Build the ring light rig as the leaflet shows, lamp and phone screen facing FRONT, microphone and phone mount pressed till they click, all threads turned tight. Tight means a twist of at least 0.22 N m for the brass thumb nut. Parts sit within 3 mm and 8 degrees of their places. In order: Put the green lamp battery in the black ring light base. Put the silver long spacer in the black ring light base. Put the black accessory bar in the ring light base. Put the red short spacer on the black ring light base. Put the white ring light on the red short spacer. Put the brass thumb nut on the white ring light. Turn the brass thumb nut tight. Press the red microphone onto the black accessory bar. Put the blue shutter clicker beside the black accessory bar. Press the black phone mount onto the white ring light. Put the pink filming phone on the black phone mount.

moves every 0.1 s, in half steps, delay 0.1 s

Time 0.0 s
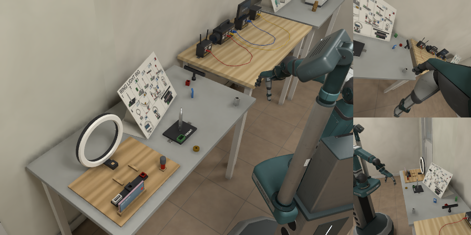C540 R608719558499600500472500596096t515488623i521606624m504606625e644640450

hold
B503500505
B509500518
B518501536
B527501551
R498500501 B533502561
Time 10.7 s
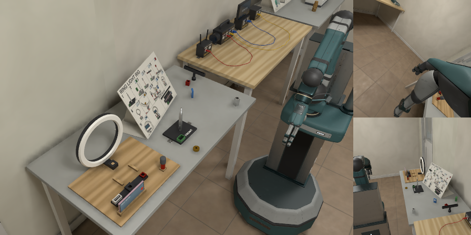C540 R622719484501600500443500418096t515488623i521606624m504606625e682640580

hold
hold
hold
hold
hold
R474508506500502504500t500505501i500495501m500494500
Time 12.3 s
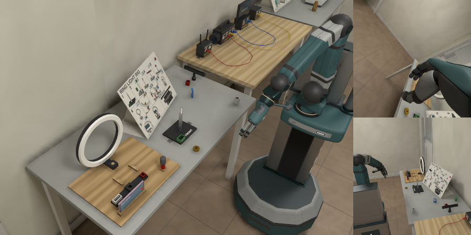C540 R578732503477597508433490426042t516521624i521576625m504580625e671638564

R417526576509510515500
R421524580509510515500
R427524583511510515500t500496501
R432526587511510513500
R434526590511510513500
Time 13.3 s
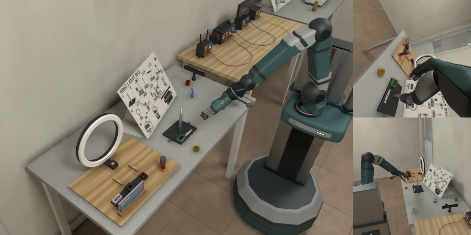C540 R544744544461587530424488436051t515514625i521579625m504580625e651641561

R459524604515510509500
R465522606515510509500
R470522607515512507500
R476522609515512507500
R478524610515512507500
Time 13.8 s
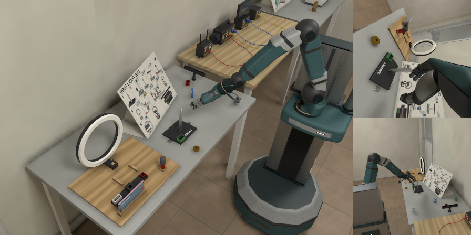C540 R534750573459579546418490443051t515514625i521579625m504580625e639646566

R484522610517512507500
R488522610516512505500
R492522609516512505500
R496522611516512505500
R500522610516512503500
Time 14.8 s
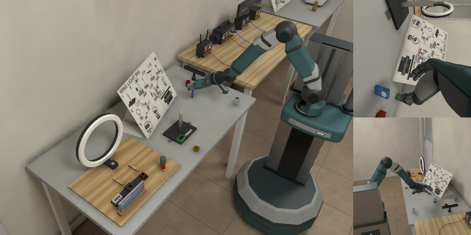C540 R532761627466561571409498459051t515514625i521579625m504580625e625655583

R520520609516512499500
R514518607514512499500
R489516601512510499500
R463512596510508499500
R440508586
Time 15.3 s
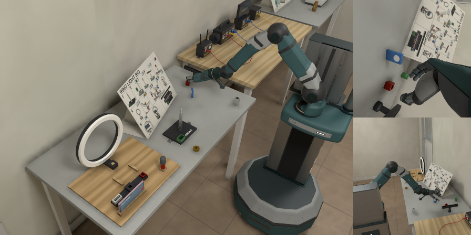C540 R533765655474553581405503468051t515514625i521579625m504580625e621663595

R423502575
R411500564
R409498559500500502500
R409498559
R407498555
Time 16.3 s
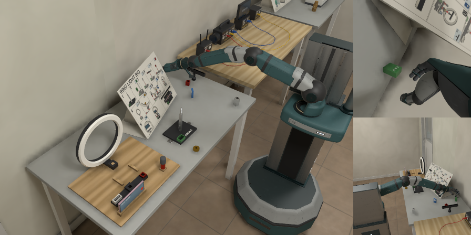C540 R490766678473552581406504467051t515514625i521579625m504580625e601701606

R488498483
R495500492
hold
hold
hold
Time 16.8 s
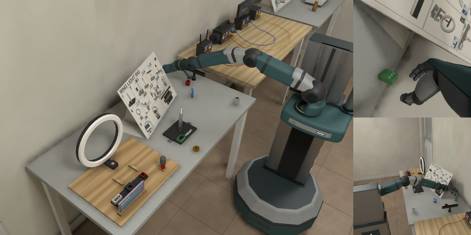C540 R488766676472552581406503465051t515514625i521579625m504580625e601702606

R500498500494502499500
R502496500486506497500
R502494500477510494500
R502492500475512494500
R502494500480510496500
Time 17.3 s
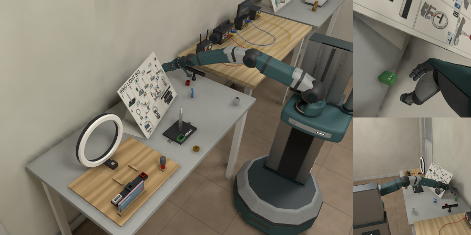C540 R489765676479563574404502471051t515514625i521579625m504580625e601703606

R502496500486506495500
R500498500492504497500
hold
hold
hold
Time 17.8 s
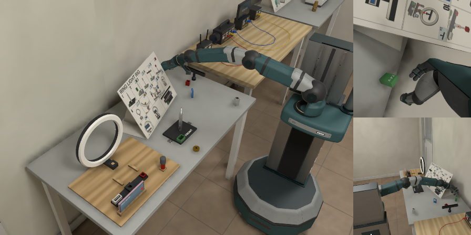C540 R489765676483569570403502474051t515514625i521579625m504580625e600705606

R500522500
R500544498498500500500
R500552498
R500544500
R500538500
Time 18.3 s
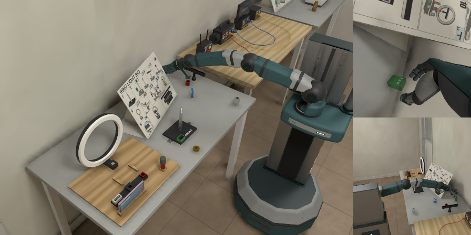C540 R489774675483569570403502474051t515514625i521579625m504580625e600709607

R500534500500500500500
R500520500
hold
R500500500
hold
hold
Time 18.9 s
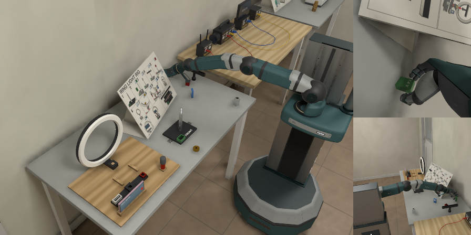C540 R489780675483569570403502474051t515514625i521579625m504580625e599714607

Rt500506500i500495500m500496500
hold
Ri500495500m500496500
Rt500505499i500495500m500496500
Ri500495500m500496500
Rt500504500i500495500m500496500
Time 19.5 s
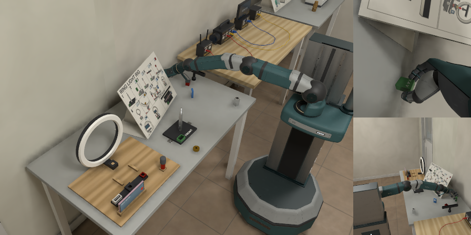C540 R489779675483569570403502474037t515521624i521572625m504574625e599714607

Rt500503500i500495500m500496500
Rt500503500i500495500m500496500
Rt500499500i500501500m500496500
Ri500501500m500496500
Rm500496500
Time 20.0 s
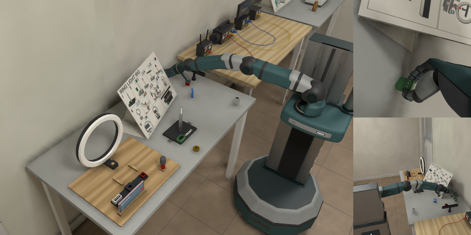C540 R489779675483569570403502474031t515523624i521569626m504568625e599714607

Rt500504499i500497499m500501500
Rt501511498i500493498m500500499
Rt501516497i500490498m500497499
R500490500t501515497i500490498m500495499
R500470500i499490498
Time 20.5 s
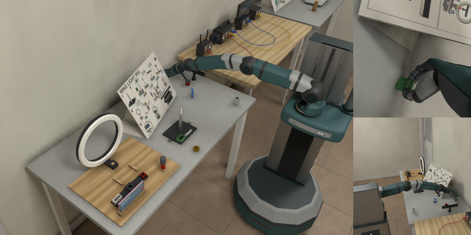C540 R489779675483569570403502474028t515525624i521567625m504568625e599714607

R500454500t501514497i499489497m500494498
R502452498
R500464498
R500482500
hold
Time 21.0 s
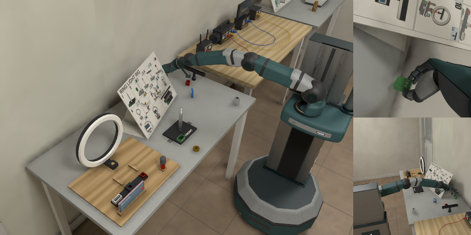C540 R489770675483569570403502474026t515525624i521567625m504566625e600708607

Rt501515496m500498499
hold
R500486500
R500462500
R502434500
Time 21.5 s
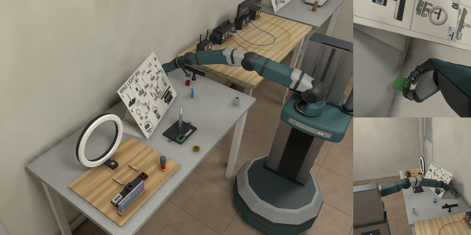C540 R489769675483569570403502474026t515526624i521567625m504566624e600707607

R502412500
R500398500
R500392498
R503396490
R506400475500498500500
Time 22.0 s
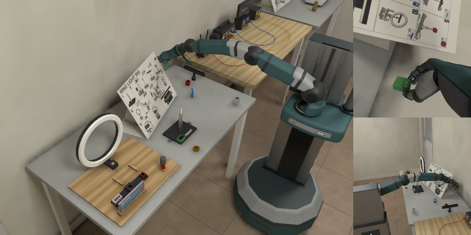C540 R489746675483569570403502474026t514526624i521567625m504566624e602698605

R512416451502494502500
R517436426502492502500
R526460409502490502500
R529482403502490502500
R531496401500490502500
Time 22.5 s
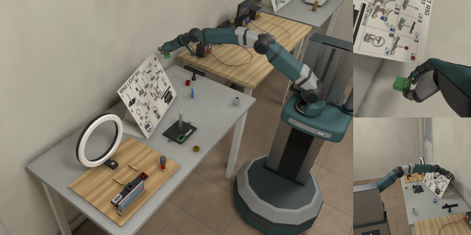C540 R493726660477568570405501469026t514526624i521567625m504566624e610676597

R533500399500488502500
R537500398502488502500
R541500402502488502500
R545502403500488502500
R545502403500488504500
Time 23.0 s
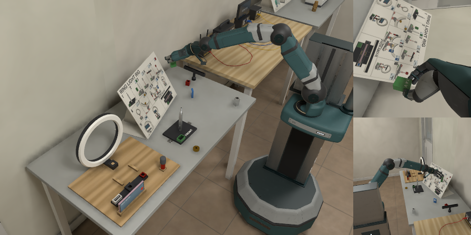C540 R503726632467565568410498457026t514526624i521567625m504566624e625655582

R548510407500488504500
R550522411500488502500
R549542419500488502500t503514496
R546560430500490502500
R539576442500492502500
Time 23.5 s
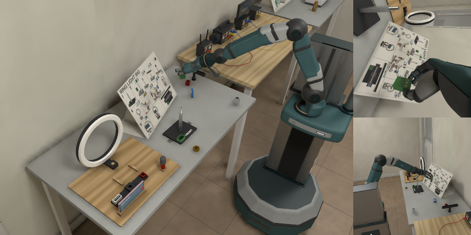C540 R515730610458563565414496449026t515526624i521567625m504566624e633649575

R532586451500492500500
R528594459500494500500
R527594463500494500500
R523582470500494502500
R518562476
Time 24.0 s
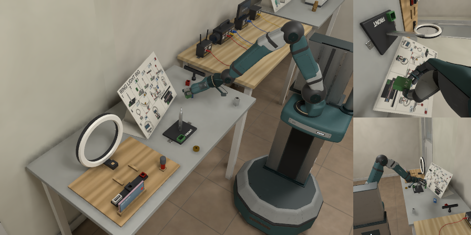C540 R525755597453562562418495443026t515526624i521567625m504566624e626653574

R511538485
R505516493
hold
hold
B501500499
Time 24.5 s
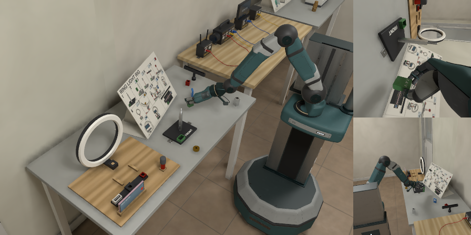C540 R527762595452562561419495442026t515526624i521567625m504566624e623655573

B508500495
R500500500 B519500489
Rt501514497i499488497m501498500 B525500486
B519500490
hold
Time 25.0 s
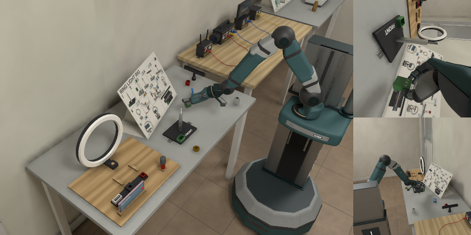C540 R522762592454562563417495444026t515526624i521567625m504566625e618655569

hold
hold
hold
hold
hold
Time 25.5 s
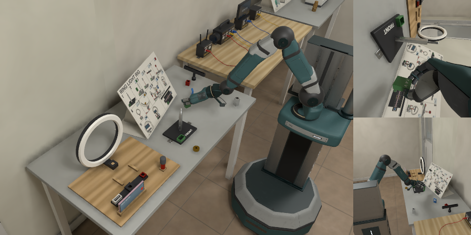C540 R522762593454562563417495444026t515526624i521567625m505566625e618655569

hold
R516502482500496500500
R532504462500494502500
R539504439500488504500
R539504423502484504500
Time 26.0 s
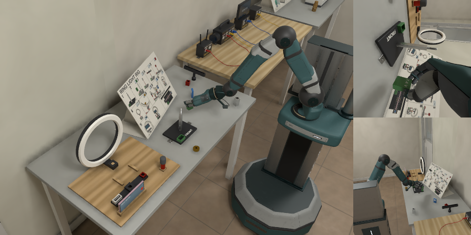C540 R527763588451562562419494442026t515526624i521567625m505566625e619654567

R529506412503482506500
R515504406501480506500
R498502403501480506500
R488502403501480506500
R472504407501480506500
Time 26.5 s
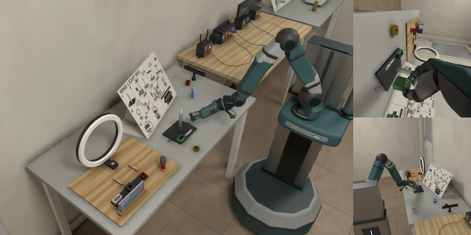C540 R531763564438558553431491429026t515526624i521567625m505566625e620653560

R459506412501482506500
R444506422501486506500
R437510433499488504500
R447520450498492502500
R466526468500494502500
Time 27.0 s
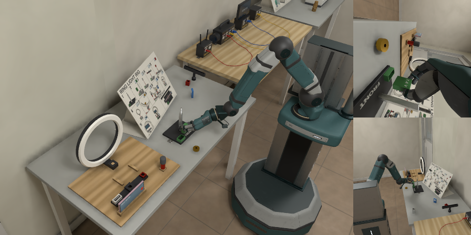C540 R517765544429555544441488420026t515526624i521567625m505566625e613659552

R484520484
R495508493
hold
hold
hold
R502508500500500502500
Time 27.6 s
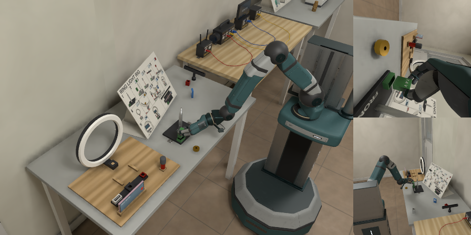C540 R514769541428554543443488419026t515526624i521567625m505566625e609663550

R502516502501500506500
R502518502
R500512502
R500506500
R500504500
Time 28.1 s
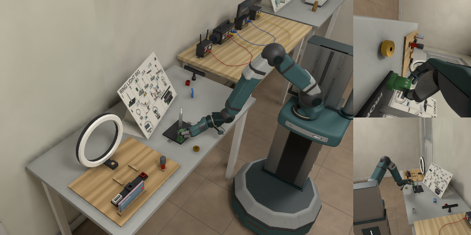C540 R514772541426552543443487419026t515526624i521567625m505566625e606665549

hold
hold
R500506500
R500512500
R500516500
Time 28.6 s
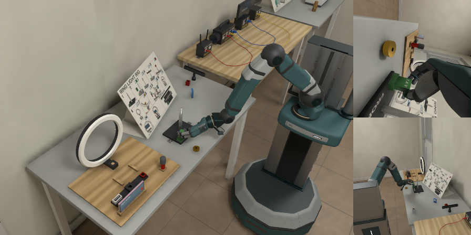C540 R514773541426552543443487419026t515526624i521567625m505566625e606666549

R500514500
hold
hold
R500502500
hold
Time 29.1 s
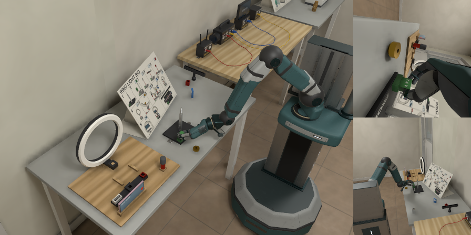C540 R515775541426552543443487419026t514526624i521567625m505566625e604668549

Rt502510498i500491498
Rt501503500i500497500m500499500
Rt500499500i500501500m500501500
Rt500497500i500503500m500503500
Rt500495500i500505500m500506500
Rt501491500i500508499m500511500
Rt501494500m500511500
Rt501497500i500503500m500505500
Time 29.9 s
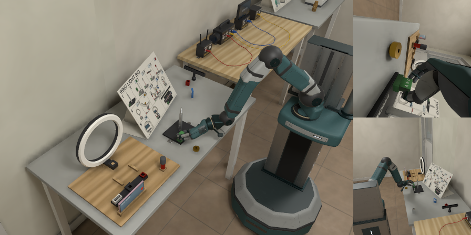C540 R515776541426552543443487419041t515518624i521575625m504574625e604668549

R502498498
R517488490500498500500m500498500
R534474480500494500500
R545464474502494500500
R549458472500492500500
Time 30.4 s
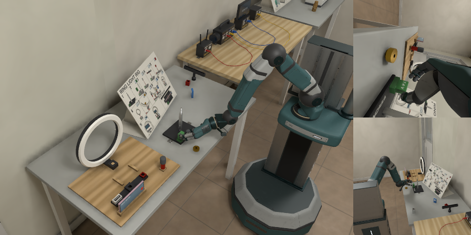C540 R521771538425552541446487417044t515517624i521576626m504576625e609663548

R541460477500494500500
R532466482500496500500
R517480490
hold
R500500500500500500500
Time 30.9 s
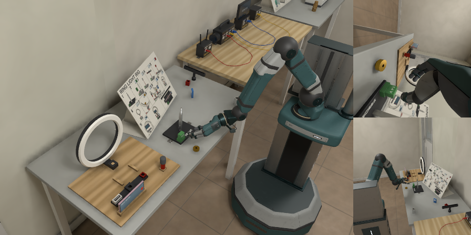C540 R528764534423552538449487415044t515517624i521576626m504576625e616657547

hold
R500500500 B499500499
B491500490
B476501474
B461501459
R503496506 B451502452
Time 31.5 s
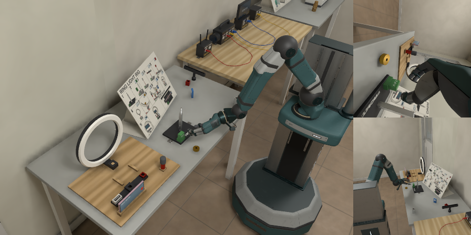C540 R528764543425552541445487417044t515517624i521576626m504576625e618657553

B450502449
B456502454
B468501467
B485500485
R499502496
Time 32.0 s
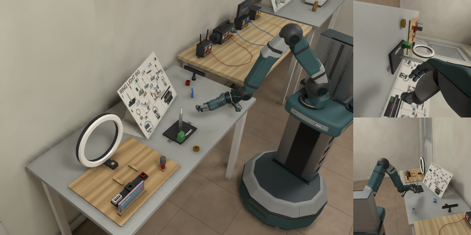C540 R542763587433552553432487428044t515517624i521576626m504576625e632656581

hold
hold
hold
hold
hold
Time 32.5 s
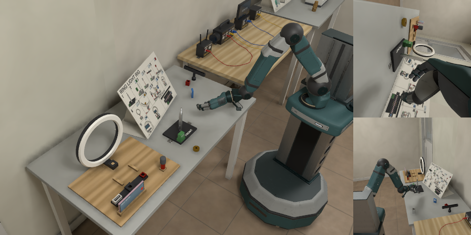C540 R542764586433552553432487427044t515517624i521576626m504576625e632656581

hold
R506500504504500492500
R510500509507498483500
R513500514510498473500
R517500518512496468500
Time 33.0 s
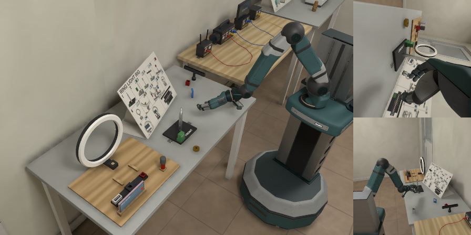C540 R543764587436554554432493427044t515517624i521576626m504576625e634655581

R520500521514496466500
R521500518513494464500
R521500518510494463500
R519500519510494463500
R520500521510492463500
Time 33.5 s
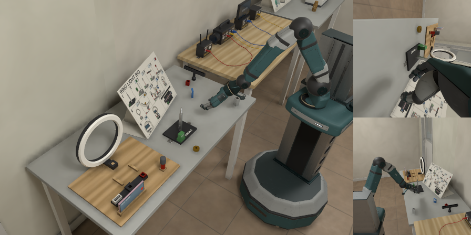C540 R549765592452565559438522425044t515517624i521576626m504576625e642650583

R520500521508492463500
R519500519507492464500
R519502519507490464500
R522502520506490462500
R522502520504490463500
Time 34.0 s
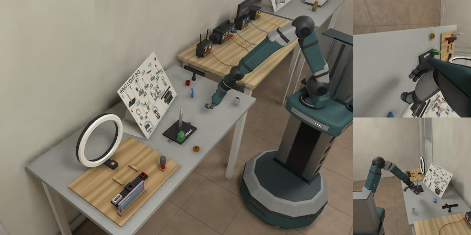C540 R555765597470573561456546423044t515517624i521576626m504576625e643649584

R521502518502490463500
R521504518502488463500
R521502518500488464500
R521502518500488462500
R521502518498488463500
